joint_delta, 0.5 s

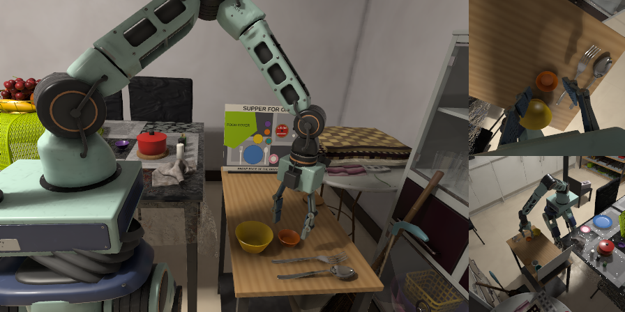R joints 59 48 -35 105 40 41 -69, 62 -483 807, -1 1 -100, -75 -66 0, 77. Torso joints 339. Base. Camera -494 -247 1248, 91 -12 -41, -10 -99 6

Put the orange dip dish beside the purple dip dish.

R519537524493531470477500 B500500500
